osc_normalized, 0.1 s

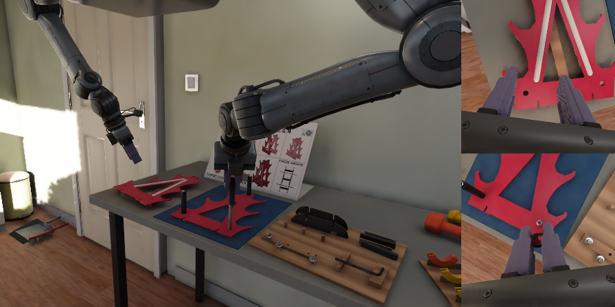R 191 -99 150, 41 29 -87, 59 -81 0, 15. L 255 354 127, 38 -18 -91, -43 -90 0, 52. Base. Camera -415 -477 400, 82 52 -24, 54 -84 4

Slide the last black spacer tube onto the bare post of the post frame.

[0.011, 0.010, -0.001, 0.000, 0.000, 0.000, 0.74, 0.000, 0.000, 0.000, 0.000, 0.000, 0.000, -0.11, 0.000, 0.000, 0.000]
